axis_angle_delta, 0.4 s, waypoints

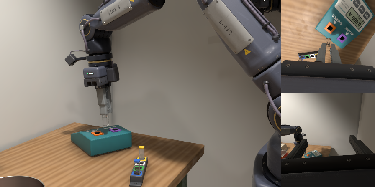R 371 -176 424, 90 43 -7, 43 -90 -5, 110. L 547 215 127, -10 -2 -99, 23 -97 0, 12. Camera -22 853 350, 57 -80 -20, -82 -58 0

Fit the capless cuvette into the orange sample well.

right position: 0.0 0.0 0.0; rotation: 0.23 -0.97 0.11 0.1
left position: 4.0 -1.1 -1.0; rotation: 0.00 -0.01 -1.00 28.9; gripper: 0.0
